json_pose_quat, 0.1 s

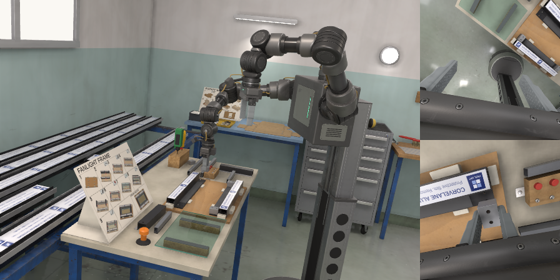R 528 -222 912, 0 0 -100, -39 -92 0, 29. L 488 369 1309, 0 0 -100, 0 -100 0, 110. Base. Camera 834 1790 1593, -15 -96 -25, -99 13 11
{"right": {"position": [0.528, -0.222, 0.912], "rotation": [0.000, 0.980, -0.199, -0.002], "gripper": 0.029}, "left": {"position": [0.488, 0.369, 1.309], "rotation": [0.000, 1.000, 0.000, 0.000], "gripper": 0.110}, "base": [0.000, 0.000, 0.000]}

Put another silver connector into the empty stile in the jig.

{"right": {"position": [0.535, -0.217, 0.885], "rotation": [-0.003, 0.981, -0.195, -0.001], "gripper": 0.000}, "left": {"position": [0.487, 0.368, 1.310]}}
